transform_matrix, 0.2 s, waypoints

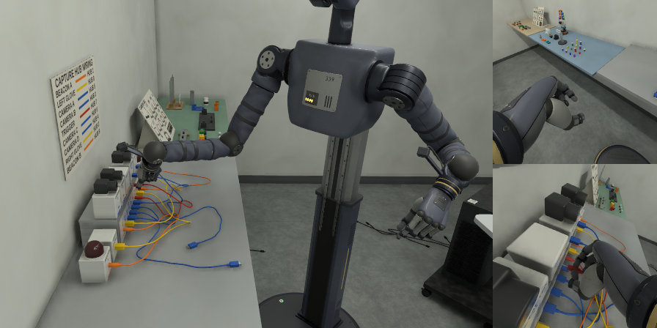R 484 -484 120, 24 -24 -94, -70 -72 0, 0, tips 17 36 107, 18 56 109, 5 40 64, -10 38 59, -20 38 54. L 265 371 241, 19 -49 -85, -93 -36 0, 17, tips 15 -24 124, 15 -69 126, 6 -43 74, -9 -40 66, -21 -39 60. Base. Camera 1180 630 776, -69 -60 -40, -67 74 5
right matrix: 0.676 -0.696 0.241 0.484 -0.653 -0.718 -0.240 -0.484 0.340 0.005 -0.940 0.120; gripper: 0.000; thumb: 0.017 0.036 0.107; index: 0.018 0.056 0.109; middle: 0.005 0.040 0.064; ring: -0.010 0.038 0.059; little: -0.020 0.038 0.054
left matrix: 0.308 -0.932 0.190 0.265 -0.796 -0.362 -0.485 0.371 0.521 -0.002 -0.853 0.241; gripper: 0.017; thumb: 0.015 -0.024 0.124; index: 0.015 -0.069 0.126; middle: 0.006 -0.043 0.074; ring: -0.009 -0.040 0.066; little: -0.021 -0.039 0.060
base: 0.000 0.000 0.000

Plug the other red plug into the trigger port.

right matrix: 0.671 -0.696 0.254 0.487 -0.649 -0.718 -0.253 -0.486 0.359 0.005 -0.934 0.121; thumb: 0.021 0.059 0.091; index: 0.024 0.034 0.092; ring: -0.010 0.037 0.059; little: -0.019 0.038 0.055
left little: -0.021 -0.039 0.059
